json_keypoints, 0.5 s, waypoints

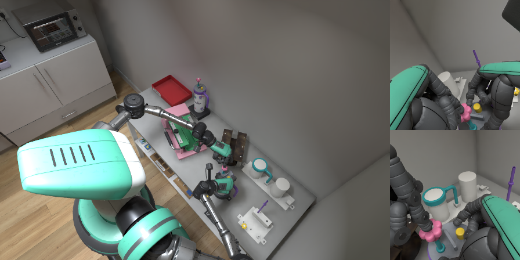R 467 -146 225, 56 43 -71, 60 -80 0, 34, tips 15 13 125, 15 80 125, 6 43 74, -10 40 66, -21 39 60. L 476 -120 284, -8 -36 -93, -51 81 -27, 0, tips 21 -44 80, 18 -45 124, 6 -43 74, -10 -40 66, -22 -39 60. Base. Camera 33 -390 1265, 39 43 -81, 75 -66 1
{"right": {"points": [400.1, -197.3, 310.4, 451.2, -124.7, 225.3, 483.7, -167.7, 225.3], "thumb": [15.2, 12.8, 124.8], "index": [14.9, 79.9, 125.4], "middle": [6.0, 43.4, 74.2], "ring": [-9.8, 39.9, 66.1], "little": [-21.2, 39.1, 59.6]}, "left": {"points": [485.5, -77.1, 395.2, 470.6, -111.8, 280.8, 480.9, -128.1, 286.2], "thumb": [21.3, -44.0, 80.2], "index": [17.6, -45.4, 123.6], "middle": [5.9, -43.4, 74.2], "ring": [-10.0, -39.9, 65.9], "little": [-22.2, -38.5, 59.6]}, "base": [0.0, 0.0, 0.000]}

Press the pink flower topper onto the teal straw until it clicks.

{"right": {"points": [400.6, -196.4, 308.3, 450.9, -123.5, 222.6, 484.8, -168.3, 222.8], "thumb": [10.6, 10.6, 123.9], "index": [14.8, 80.2, 125.5], "middle": [6.0, 43.3, 74.2], "ring": [-9.9, 40.3, 65.6], "little": [-21.0, 39.3, 58.9]}, "left": {"points": [483.5, -76.5, 395.8, 468.3, -110.7, 281.3, 478.6, -127.0, 286.6], "thumb": [21.7, -44.5, 80.8], "index": [16.5, -50.0, 124.9], "middle": [5.8, -43.6, 74.2], "ring": [-10.1, -40.1, 66.2], "little": [-21.7, -39.2, 60.0]}, "base": [0.2, 0.0, 0.000]}
